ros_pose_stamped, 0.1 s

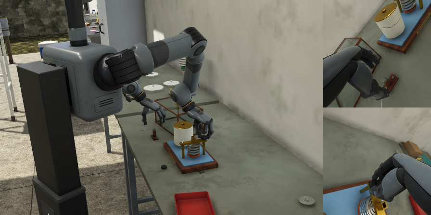R 538 -142 128, 0 -1 -100, 34 -94 1, 16, tips 16 27 123, 25 60 125, 6 59 124, -14 43 56. L 548 225 92, 0 -1 -100, -62 78 -1, 68, tips 17 -4 124, 27 -89 125, 6 -89 125, -16 -88 121. Base. Camera -629 -1216 837, 61 71 -34, 74 -67 -6
right_pose: {position: {x: 0.5379, y: -0.1416, z: 0.1281}, orientation: {x: 0.985, y: 0.173, z: 0.000, w: 0.005}}
right_gripper: {position: 0.0158}
right_thumb: {thumb_x: 0.0161, thumb_y: 0.0271, thumb_z: 0.1233}
right_index: {index_x: 0.0247, index_y: 0.0604, index_z: 0.1253}
right_middle: {middle_x: 0.0056, middle_y: 0.0586, middle_z: 0.1243}
right_ring: {ring_x: -0.0135, ring_y: 0.0427, ring_z: 0.0564}
left_pose: {position: {x: 0.5481, y: 0.2248, z: 0.0918}, orientation: {x: -0.329, y: 0.944, z: -0.004, w: 0.000}}
left_gripper: {position: 0.0680}
left_thumb: {thumb_x: 0.0169, thumb_y: -0.0044, thumb_z: 0.1237}
left_index: {index_x: 0.0274, index_y: -0.0888, index_z: 0.1246}
left_middle: {middle_x: 0.0056, middle_y: -0.0889, middle_z: 0.1247}
left_ring: {ring_x: -0.0163, ring_y: -0.0885, ring_z: 0.1211}
base: {forward: 0.0000, left: 0.0000, turn_left: 0.000}

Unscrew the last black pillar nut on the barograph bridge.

right_pose: {position: {x: 0.5390, y: -0.1403, z: 0.1280}, orientation: {x: 0.919, y: 0.394, z: 0.002, w: 0.000}}
right_gripper: {position: 0.0012}
right_thumb: {thumb_x: 0.0212, thumb_y: 0.0609, thumb_z: 0.1094}
right_index: {index_x: 0.0227, index_y: 0.0406, index_z: 0.1173}
right_middle: {middle_x: 0.0056, middle_y: 0.0435, middle_z: 0.1164}
right_ring: {ring_x: -0.0134, ring_y: 0.0425, ring_z: 0.0565}
left_pose: {position: {x: 0.5488, y: 0.2251, z: 0.0916}, orientation: {x: -0.329, y: 0.944, z: -0.003, w: 0.000}}
left_gripper: {position: 0.0679}
left_thumb: {thumb_x: 0.0168, thumb_y: -0.0045, thumb_z: 0.1237}
left_index: {index_x: 0.0274, index_y: -0.0893, index_z: 0.1246}
left_middle: {middle_x: 0.0056, middle_y: -0.0891, middle_z: 0.1247}
left_ring: {ring_x: -0.0161, ring_y: -0.0887, ring_z: 0.1211}
base: {forward: -0.0001, left: 0.0000, turn_left: 0.000}
